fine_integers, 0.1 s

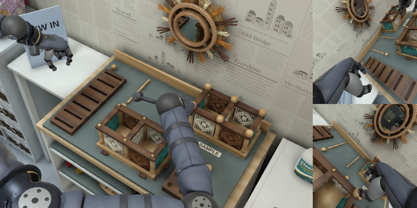R 578 -159 966, 0 0 -100, 93 36 0, 20, tips 14 22 124, 15 72 125, 7 43 74, -10 40 66, -21 39 60. L 463 259 1019, 1 0 -100, -97 26 -1, 21, tips 15 -22 125, 15 -72 126, 6 -43 74, -10 -40 66, -21 -39 60. Base. Camera -23 -618 1931, 48 43 -76, 68 -74 1
57774,-15879,96603,17790,25875,0,2035,1408,2220,12386,1497,7197,12499,667,4314,7354,-977,4012,6580,-2110,3873,5973,46311,25932,101853,-19055,24911,-79,2079,1502,-2182,12457,1527,-7175,12577,580,-4347,7407,-976,-3997,6591,-2145,-3872,5985,0,0,0

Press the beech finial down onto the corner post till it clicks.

57802,-16231,93399,17811,25842,-34,2296,1572,1940,12571,1484,7194,12500,664,4323,7374,-986,4076,6522,-2082,3869,5975,46810,25815,101702,-19076,24937,-10,2072,1521,-2134,12453,1511,-7156,12572,568,-4357,7429,-981,-3993,6581,-2122,-3867,5991,3,0,3
